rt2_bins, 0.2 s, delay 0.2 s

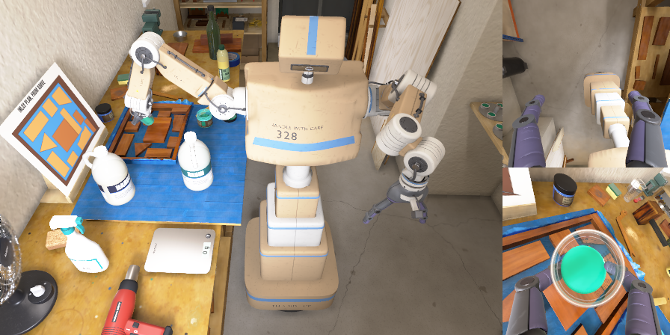R -205 -676 125, -65 -33 -68, -71 59 40, 52, tips 0 -34 146, 0 35 146. L 471 199 283, 0 0 -100, 0 -100 0, 126, tips 0 75 146, 0 -74 147. Base. Camera 1019 -154 1056, -69 -3 -72, -2 100 -3

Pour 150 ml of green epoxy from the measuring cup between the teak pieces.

0 126 127 124 145 151 140 178 128 128 128 128 128 128 128 128 128 128 128 128 0 128 128 128 128 128 128 128 128 128
